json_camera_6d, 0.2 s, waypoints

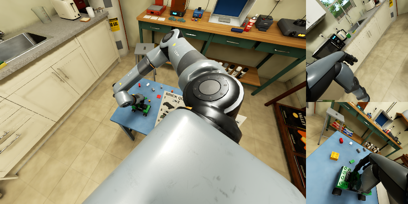R -108 13 754, -1 54 84, 59 -67 44, 13, tips 15 26 123, 25 66 124, 6 45 64, -14 43 57. L -602 287 180, -1 53 85, 72 59 -36, 96, tips 17 13 122, 29 -106 123, 6 -107 125, -18 -107 121. Base. Head -46 58. Camera 719, 0 -54 -84
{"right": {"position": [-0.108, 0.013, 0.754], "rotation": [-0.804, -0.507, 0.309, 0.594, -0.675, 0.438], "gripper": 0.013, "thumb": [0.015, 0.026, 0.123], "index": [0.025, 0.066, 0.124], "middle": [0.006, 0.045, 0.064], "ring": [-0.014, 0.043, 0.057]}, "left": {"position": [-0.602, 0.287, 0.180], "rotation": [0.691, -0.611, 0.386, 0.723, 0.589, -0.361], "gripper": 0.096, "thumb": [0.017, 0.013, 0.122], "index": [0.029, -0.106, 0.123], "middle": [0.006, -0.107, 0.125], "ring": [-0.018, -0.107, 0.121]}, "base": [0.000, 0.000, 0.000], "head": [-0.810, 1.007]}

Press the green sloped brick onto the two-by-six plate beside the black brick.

{"right": {"position": [-0.107, 0.012, 0.753], "rotation": [-0.807, -0.501, 0.314, 0.591, -0.675, 0.441], "gripper": 0.000, "thumb": [0.016, 0.031, 0.122], "index": [0.025, 0.061, 0.123], "middle": [0.006, 0.045, 0.064], "ring": [-0.013, 0.043, 0.056]}, "left": {"position": [-0.603, 0.285, 0.181], "rotation": [0.691, -0.610, 0.387, 0.723, 0.588, -0.362], "gripper": 0.096, "thumb": [0.017, 0.013, 0.122], "index": [0.029, -0.106, 0.123], "middle": [0.006, -0.107, 0.125], "ring": [-0.018, -0.107, 0.121]}, "base": [0.000, 0.000, 0.001], "head": [-0.810, 1.007]}
